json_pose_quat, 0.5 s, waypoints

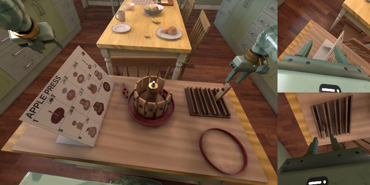R 608 -402 193, 0 1 -100, -5 100 1, 40. L 557 424 334, 52 24 -82, 43 -90 1, 72. Base. Head 7 52. Camera 161 9 596, 62 7 -78, 12 -99 0
{"right": {"position": [0.608, -0.402, 0.193], "rotation": [0.002, 0.026, -1.000, -0.006], "gripper": 0.040}, "left": {"position": [0.557, 0.424, 0.334], "rotation": [0.063, -0.930, -0.210, -0.294], "gripper": 0.072}, "base": [0.000, 0.000, 0.000], "head": [0.118, 0.902]}

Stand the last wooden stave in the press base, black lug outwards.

{"right": {"position": [0.607, -0.403, 0.144], "rotation": [-0.001, 0.025, -1.000, 0.001]}}
